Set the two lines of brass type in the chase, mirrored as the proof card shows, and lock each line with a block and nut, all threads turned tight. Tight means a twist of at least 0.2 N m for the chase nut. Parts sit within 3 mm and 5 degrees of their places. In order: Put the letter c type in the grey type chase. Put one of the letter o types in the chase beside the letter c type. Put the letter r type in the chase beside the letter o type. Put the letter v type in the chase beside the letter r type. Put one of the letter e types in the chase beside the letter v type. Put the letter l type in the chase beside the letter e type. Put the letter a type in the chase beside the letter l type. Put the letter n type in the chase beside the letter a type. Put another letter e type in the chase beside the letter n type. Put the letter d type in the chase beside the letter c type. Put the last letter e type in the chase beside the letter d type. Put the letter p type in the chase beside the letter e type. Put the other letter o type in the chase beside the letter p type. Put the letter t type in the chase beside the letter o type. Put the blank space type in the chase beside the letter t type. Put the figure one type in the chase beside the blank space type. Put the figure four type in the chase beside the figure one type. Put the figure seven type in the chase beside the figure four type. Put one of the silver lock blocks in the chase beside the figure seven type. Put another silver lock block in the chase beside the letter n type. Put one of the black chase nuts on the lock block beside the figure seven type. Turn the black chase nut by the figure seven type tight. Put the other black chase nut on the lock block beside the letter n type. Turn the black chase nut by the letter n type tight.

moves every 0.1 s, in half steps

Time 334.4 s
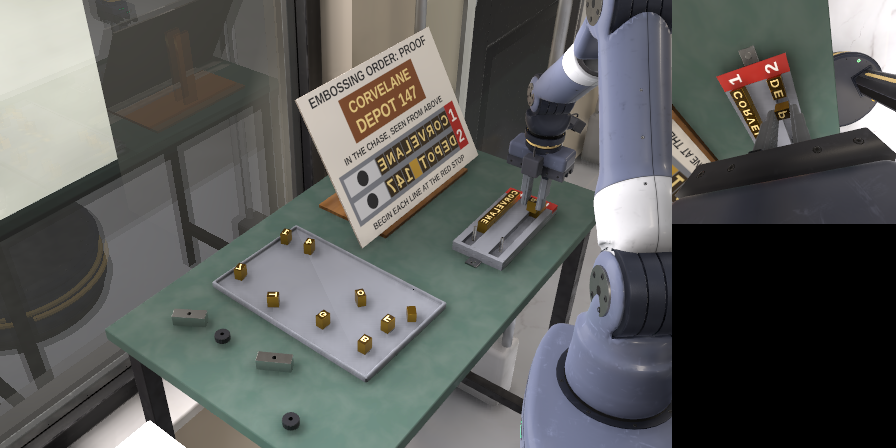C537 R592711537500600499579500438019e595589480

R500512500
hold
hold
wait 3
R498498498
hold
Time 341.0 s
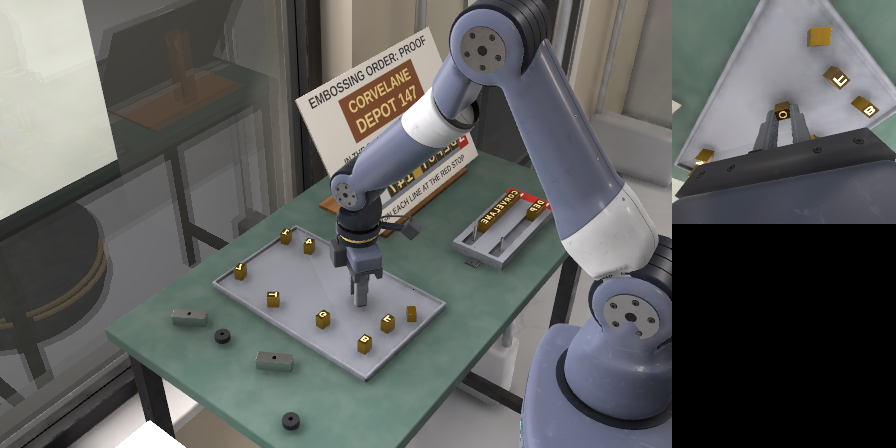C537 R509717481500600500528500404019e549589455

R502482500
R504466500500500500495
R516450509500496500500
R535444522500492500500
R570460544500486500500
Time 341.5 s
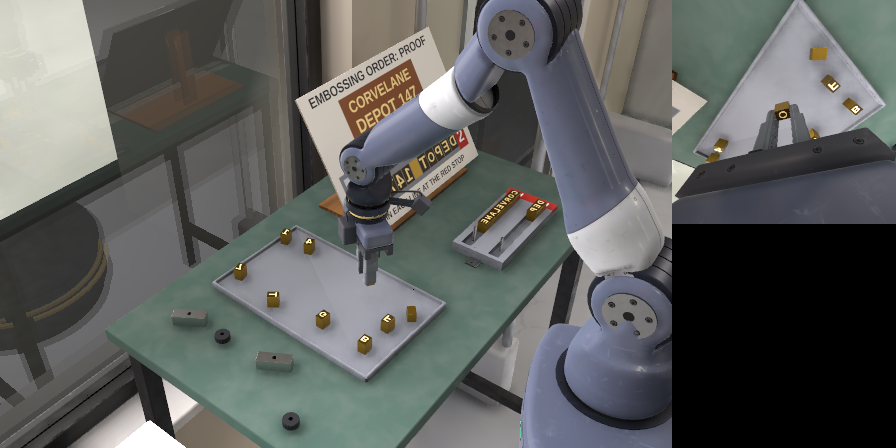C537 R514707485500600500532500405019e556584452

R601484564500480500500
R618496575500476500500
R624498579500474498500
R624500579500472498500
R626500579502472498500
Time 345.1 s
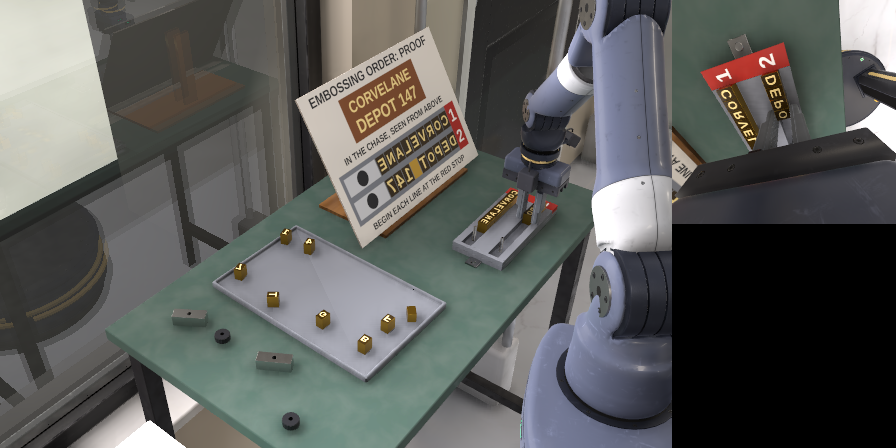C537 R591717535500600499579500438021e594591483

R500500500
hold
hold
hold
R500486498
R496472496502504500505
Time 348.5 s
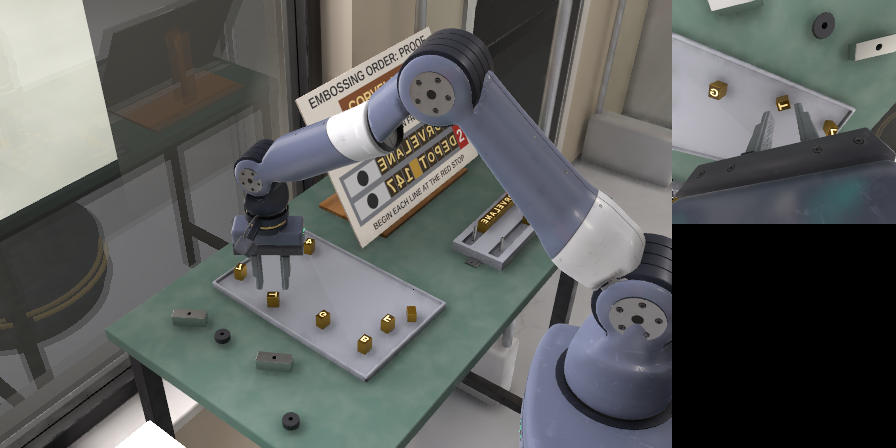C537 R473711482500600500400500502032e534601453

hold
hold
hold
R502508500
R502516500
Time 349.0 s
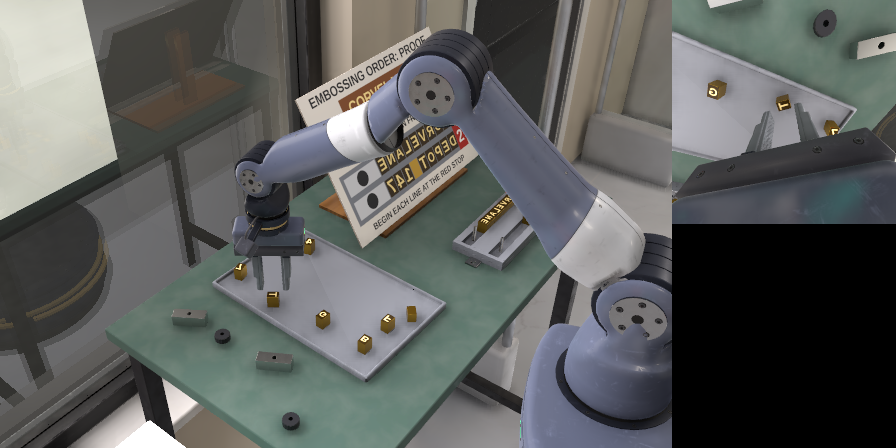C537 R473713483500600500400500502032e534602453

R502524498
R502524498
R502518500
R502510500500500500484
hold
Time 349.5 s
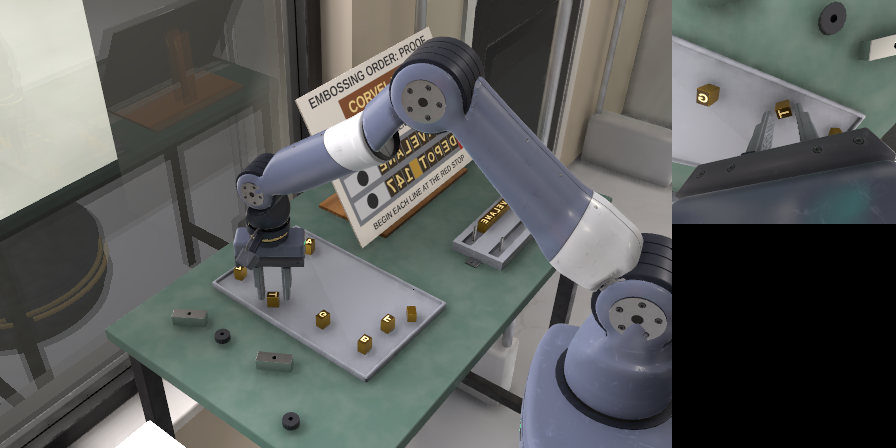C537 R473718482500600500400500502027e532604454

hold
hold
R502496500
R502482500
R504466502500500500495
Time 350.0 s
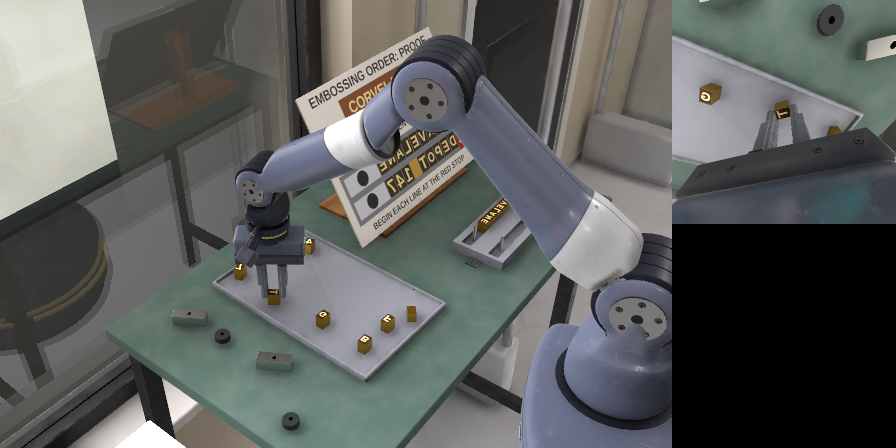C537 R473715482500600500400500502019e532604454

R520450507500490500500
R543442516500476500500
R584458535500450500500
R621484551500426500500
R641496558500414500500
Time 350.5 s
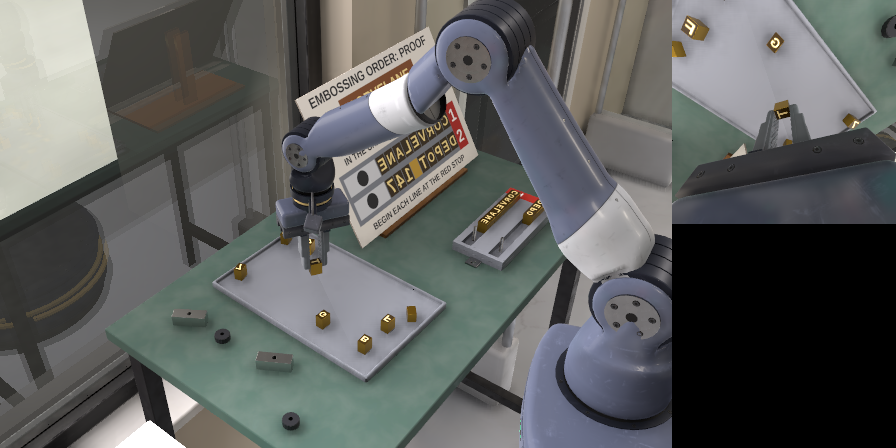C537 R490706490500600500406500466019e545592455

R647498560500408498500
R651498563500408498500
R651500565502408498500
R651500563502406498500
R651500563502406498500
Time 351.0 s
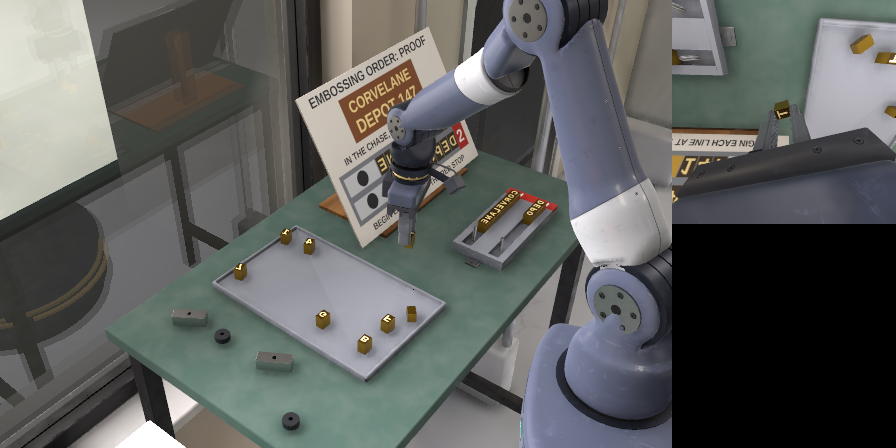C537 R534706509499600499475499403019e566584463

R649498562502408498500
R645498560502410496500
R645500560502410496500
R645500562500410498500
R633500556500418498500
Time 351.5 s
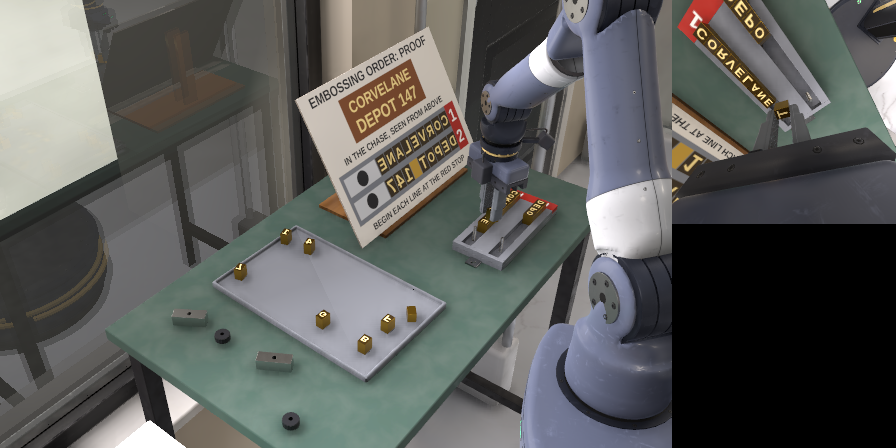C537 R573706525499600499556500417019e585583470

R612502546502432498500
R574514532502454498500
R543528520500474498500
R518530509500488498500
R504522502
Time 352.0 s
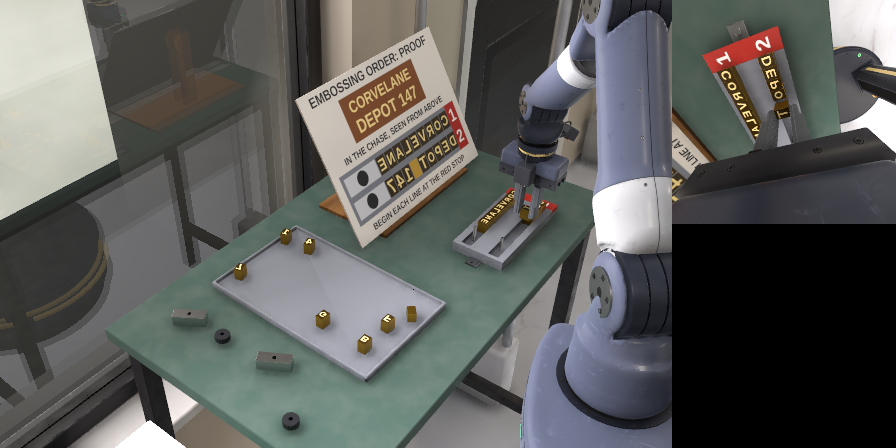C537 R588711531500600499578500438019e593587477

R500512500502498500500
hold
hold
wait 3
R498500498
R496500498
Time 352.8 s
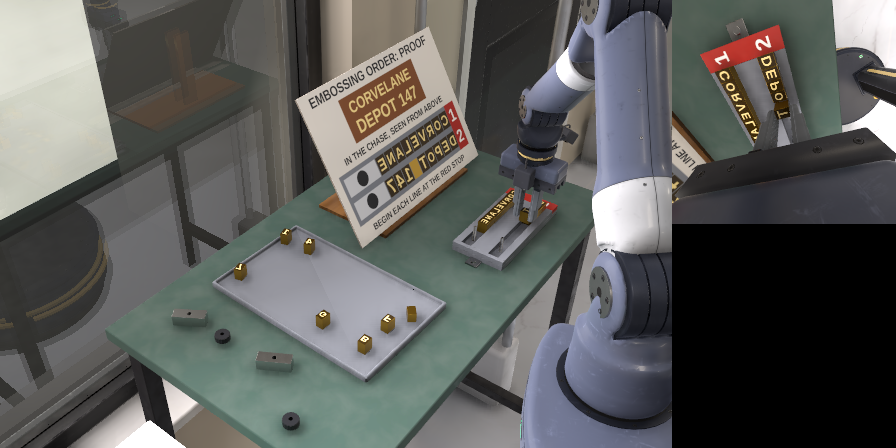C537 R588712531500600500579500438019e593588478

hold
R500498500
hold
hold
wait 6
R500502498
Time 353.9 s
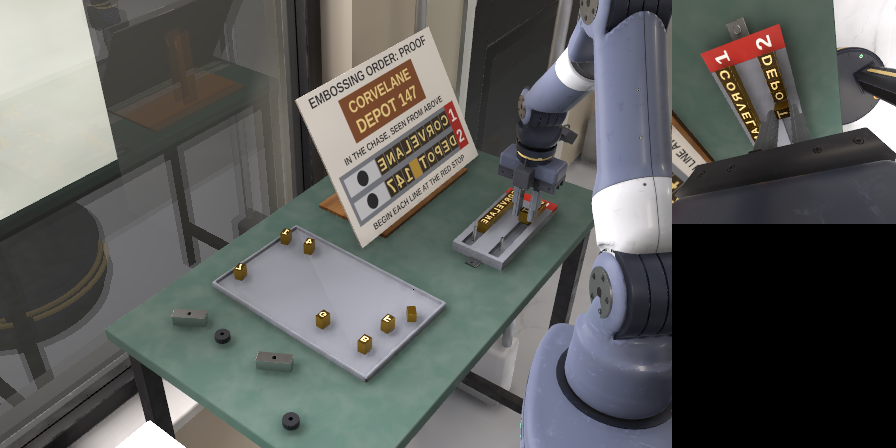C537 R587712532500600500579500438019e592588478

R502506498
R502508500
R502508500
R500508500
R500510500
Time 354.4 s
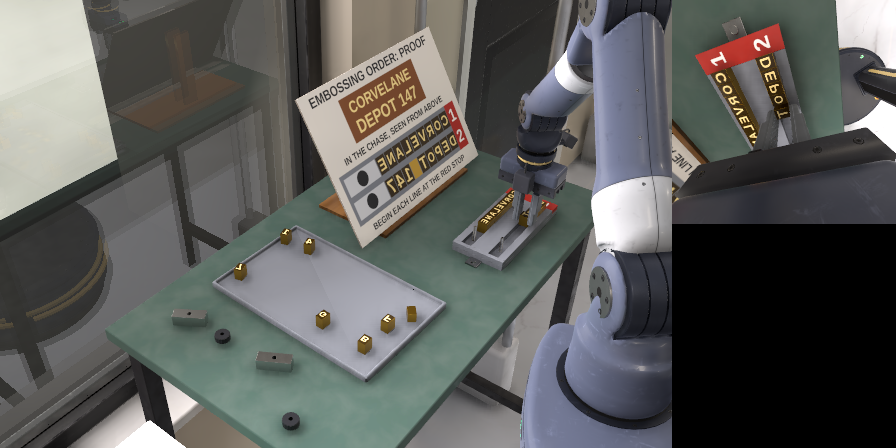C537 R588715532500600500579500438019e592589480

R502508502
R502506502
R502504502500500500510
R500502500500500500508
hold
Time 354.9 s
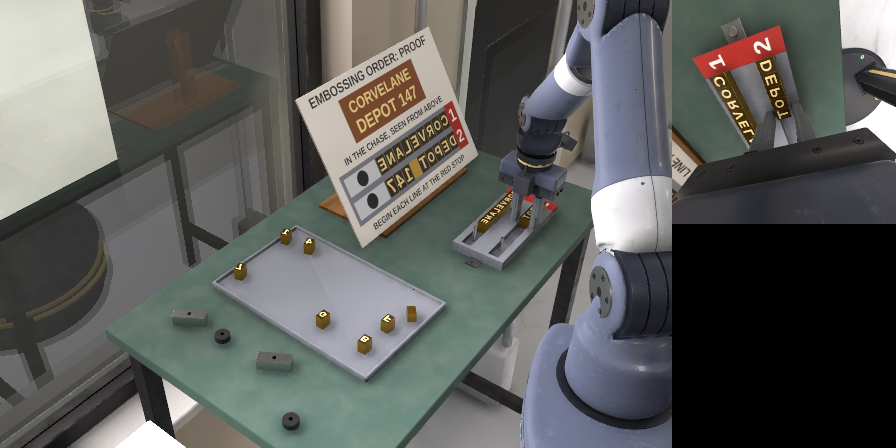C537 R588716532500600500579500438027e593590481

hold
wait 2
R500486498
R496472494500502500505
R477464475500510500500
R453466451500520500500
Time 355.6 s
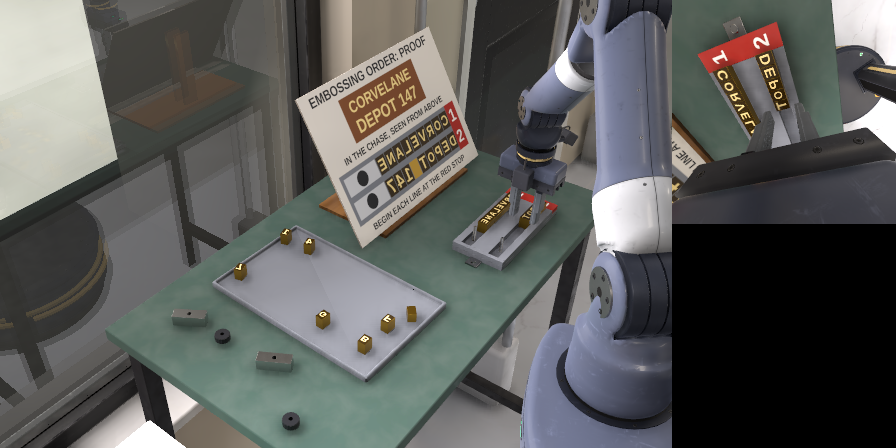C537 R586712530500600500577500436032e592587477

R424478424500532500500
R401494402500540500500
R392500392500544500500
R394500390498544502500
R392500390498544502500
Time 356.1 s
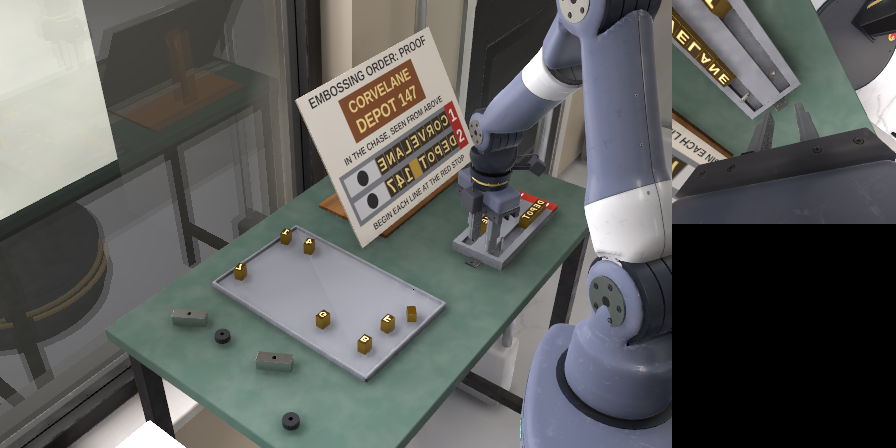C537 R561709504501600500549500413032e580579462

R392500390498546502500
R396500392498544502500
R402500398500542502500
R417500417500534502500
R439500439498524502500
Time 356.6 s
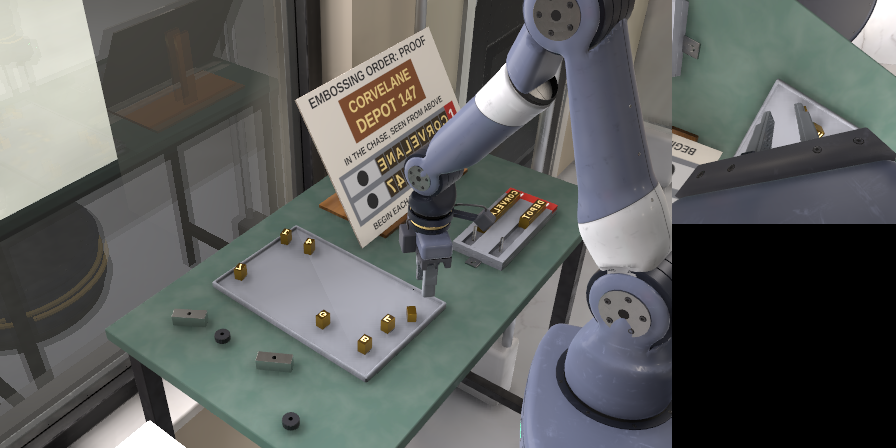C537 R534709477501600501511501401032e567577448

R464502464498516502500
R483506485
R494508496
R500506500
hold
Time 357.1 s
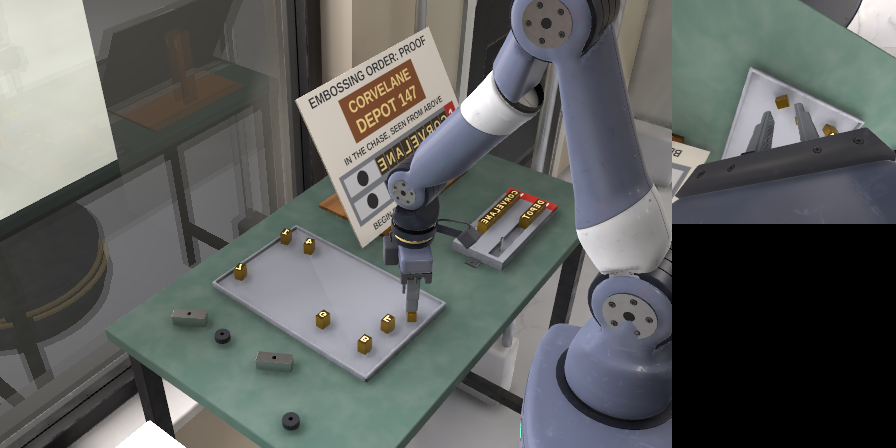C537 R529710472500600500504500400032e564578447

hold
R500500500
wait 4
R502500500
hold
hold
R502508502500502500500
R502520502
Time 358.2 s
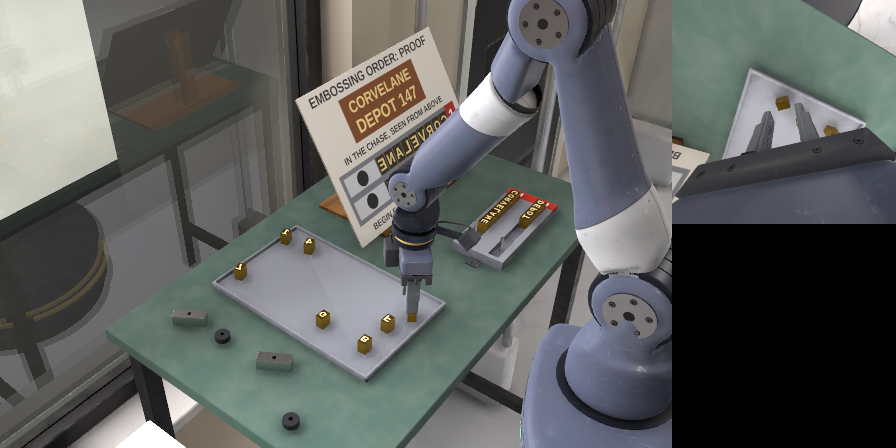C537 R530712472500600500504500400032e563579447

R500526502
R500528500
R500520500
R500512500500500500484
hold
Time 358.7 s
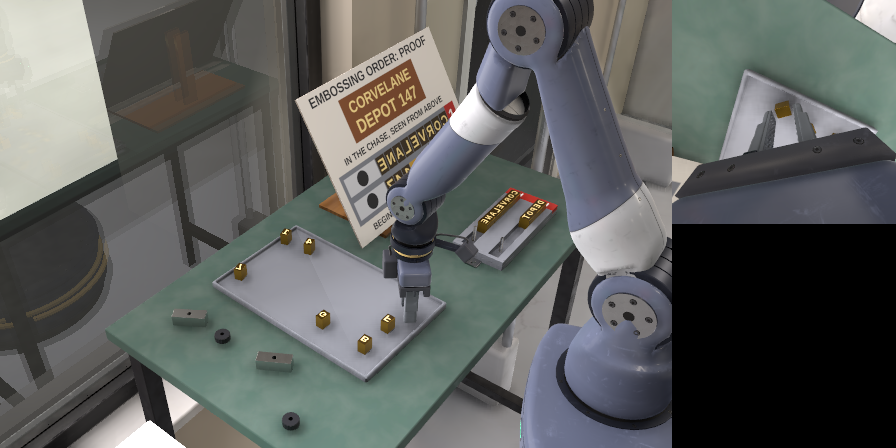C537 R529717472500600500504500400023e559582451

hold
hold
R502496500
R502484498500500500495
R504468500
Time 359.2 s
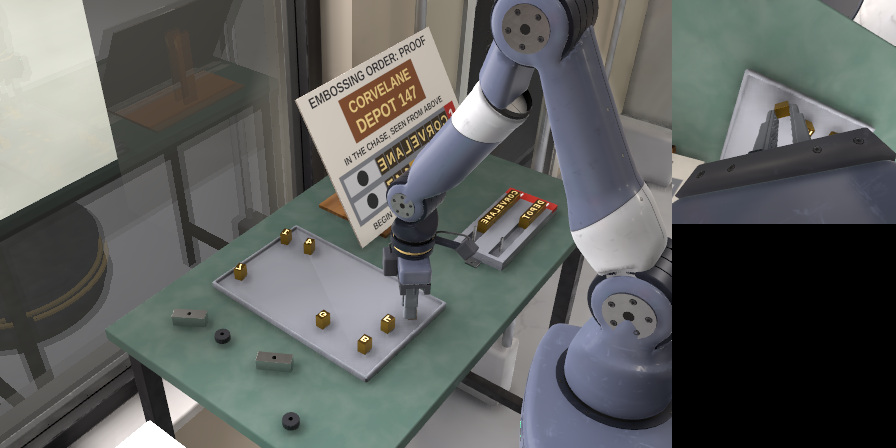C537 R529716472500600500504500400019e560581450

R513450511500494500500
R528442528500488500500
R557460555500476500500
R581484583500464500500
R597498598500458500500
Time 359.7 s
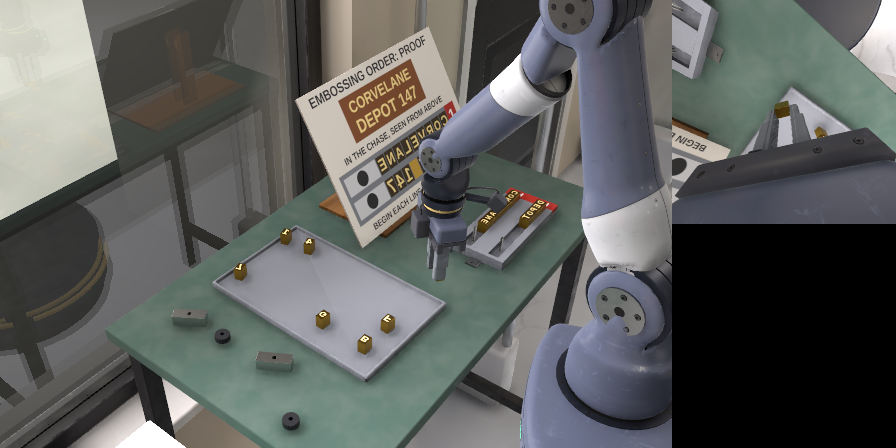C537 R543706486499600499525500403019e573576450

R603500600502456498500
R604500602502454498500
R604500602502456498500
R603500600502456498500
R601500598502456496500
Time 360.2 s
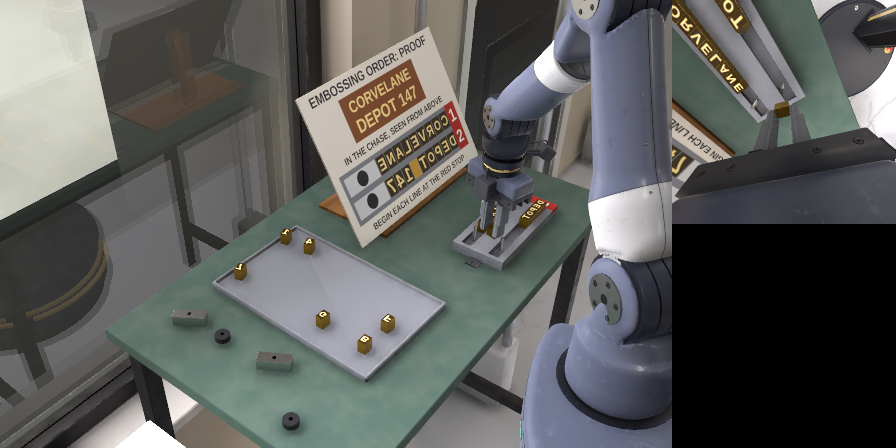C537 R568705511499600499559500420019e584579463

R589502587502460496500
R574504572500468498500
R549516549500478498500
R526530528502488500500
R511530511502494500500
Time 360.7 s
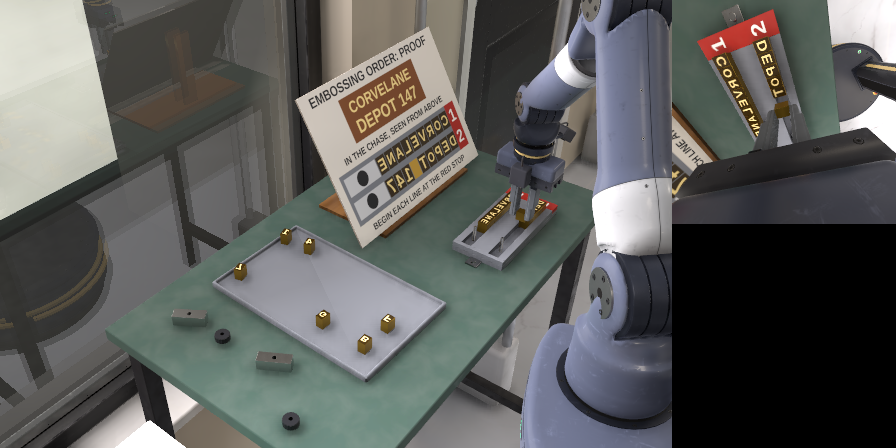C537 R585709528500600499578500438019e591585475

R502522502
hold
hold
R500500500
hold
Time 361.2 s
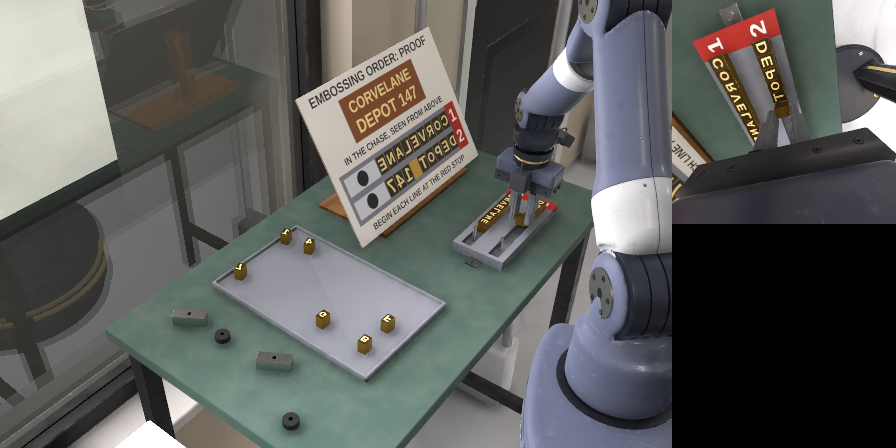C537 R585712529500600500579500438019e591587477

hold
R500502498
R502508500
R502510500
R500510500
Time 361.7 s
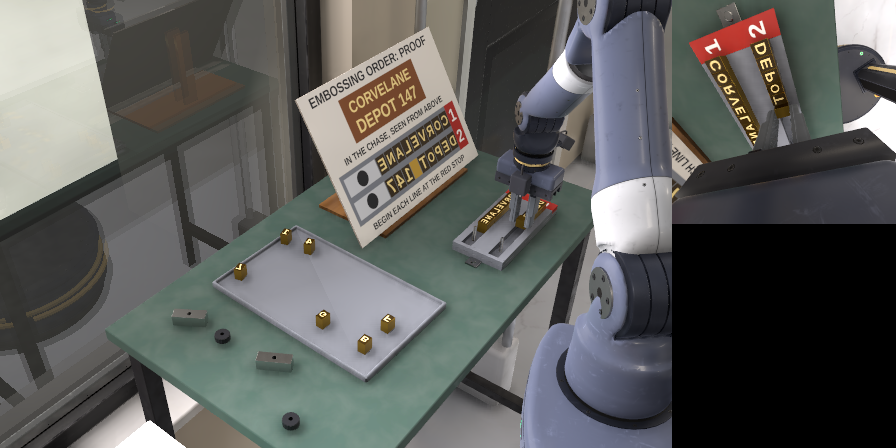C537 R586714529500600500579500438019e591588478

R500510500
R502510502
R502508502
R502506502500500500510
R502504500500500500508
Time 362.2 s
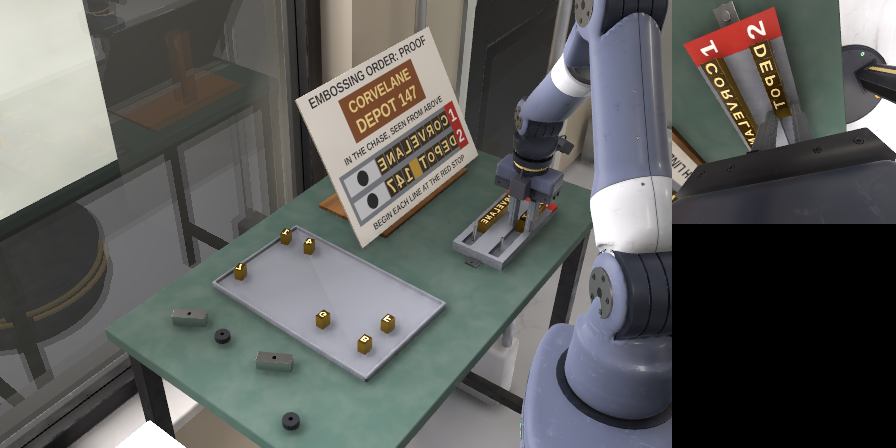C537 R586716529500600500579500438023e591589480

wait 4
R500498500
hold
R500490498
R500478496500500500505
R489468479500506498500
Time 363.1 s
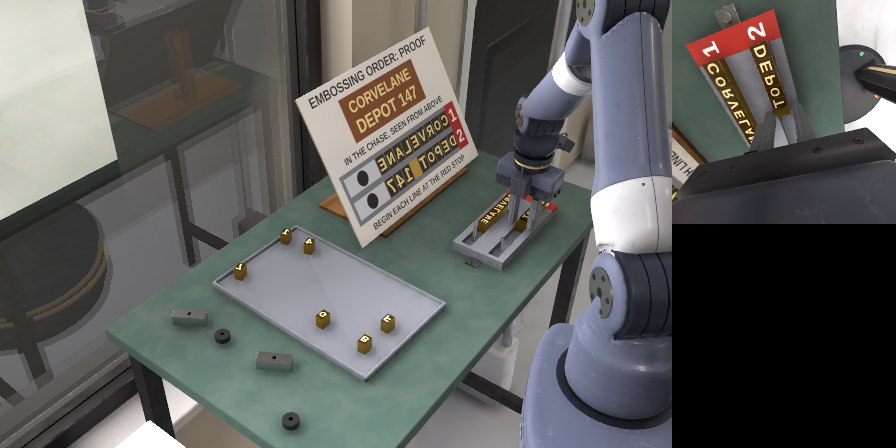C537 R586715529500600500579500438028e592588479

R473464452500512498500
R452472419500520498500
R434486390498530498500
R419496377498534496500
R409500377498536496500
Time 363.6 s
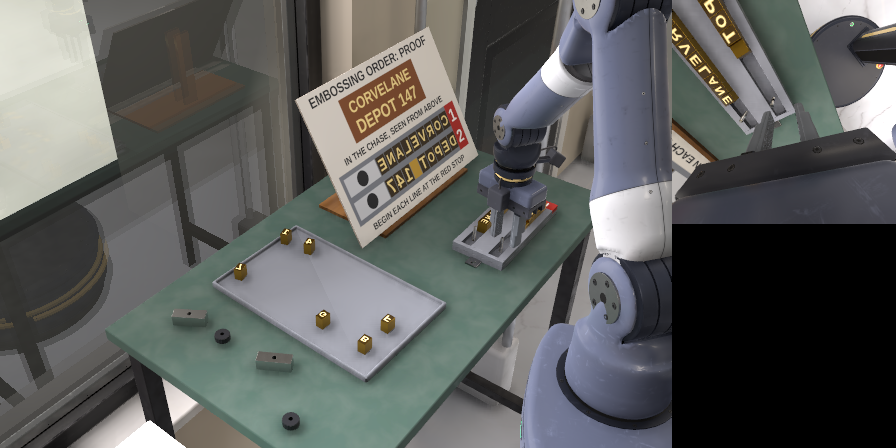C537 R574709509502600499566498425032e584579463

R398502382498536498500
R390500394498536498500
R375500411498536498500
R362500430498536498500
R354500462498536498500
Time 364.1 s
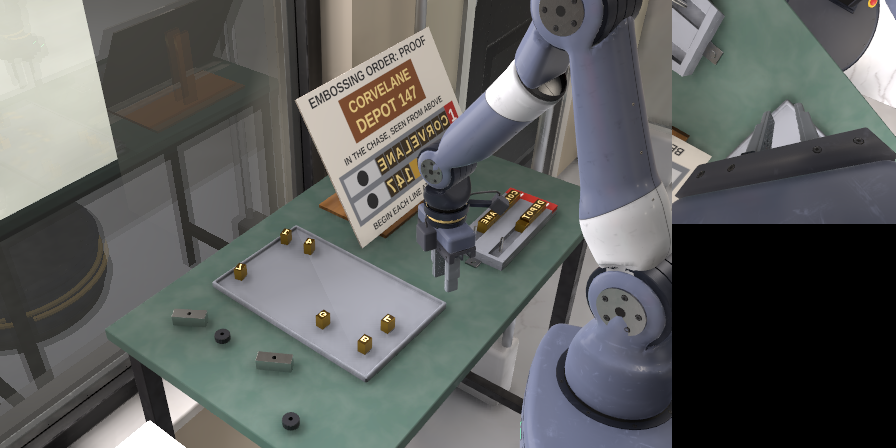C537 R541709480506600498533496406032e569578450

R348500495500536498500
R348500530500536496500
R355500558500534496500
R359500580500534498500
R365500593500536498500
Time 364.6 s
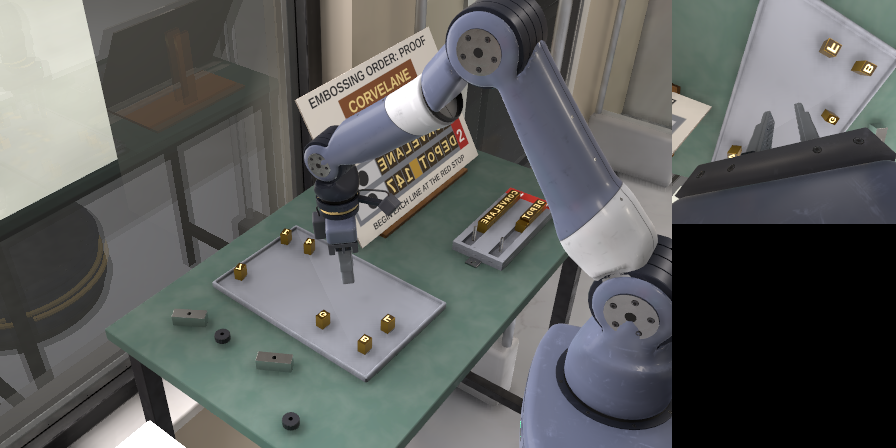C537 R500709489510599497500496400032e546592457

R380500595502534498500
R398500596502530498500
R421498596502528498500
R456500602502526498500
R489500598504522498500
